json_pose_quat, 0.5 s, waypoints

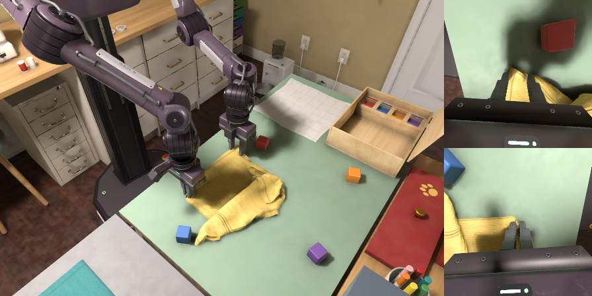R 556 -61 15, 3 0 -100, -99 -14 -3, 6. L 518 160 17, 1 0 -100, 99 14 1, 33. Base. Camera 1040 -333 759, -54 44 -72, 64 77 -1
{"right": {"position": [0.556, -0.061, 0.015], "rotation": [0.012, -0.754, 0.657, -0.011], "gripper": 0.006}, "left": {"position": [0.518, 0.160, 0.017], "rotation": [0.006, 0.657, 0.754, 0.005], "gripper": 0.033}, "base": [0.000, 0.000, 0.000]}

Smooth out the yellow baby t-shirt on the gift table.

{"right": {"position": [0.557, -0.061, 0.014], "rotation": [0.012, -0.754, 0.657, -0.012], "gripper": 0.007}, "left": {"position": [0.518, 0.162, 0.017], "rotation": [0.005, 0.657, 0.754, 0.005]}}
